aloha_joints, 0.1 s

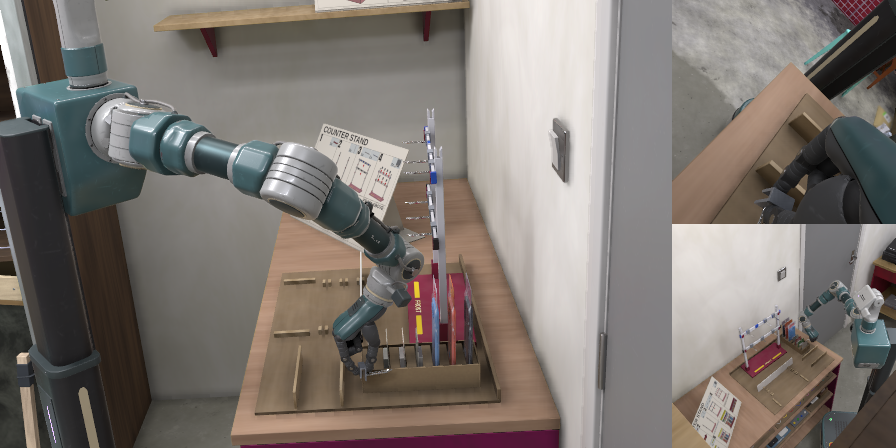R joints 73 75 -117 87 110 -71 -146, 313 -420 82, 8 -5 -100, -85 52 -10, 1, tips 15 35 124, 16 57 125, 6 45 64, -10 41 57, -21 41 52. Torso joints 846. Base. Camera -526 -1498 903, 56 75 -36, 78 -62 -8
[1.279, 1.303, -2.037, 1.525, 1.914, -1.245, -2.542, 0.01, 0.015, 0.035, 0.124, 0.016, 0.057, 0.125, 0.006, 0.045, 0.064, -0.010, 0.041, 0.057, -0.021, 0.041, 0.052, 0.846, 0.000, 0.000, 0.000]

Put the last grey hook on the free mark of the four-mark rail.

[1.297, 1.378, -2.012, 1.616, 1.941, -1.224, -2.384, 0.00, 0.016, 0.047, 0.120, 0.018, 0.045, 0.120, 0.006, 0.045, 0.063, -0.010, 0.042, 0.056, -0.021, 0.041, 0.051, 0.846, 0.000, 0.000, 0.000]
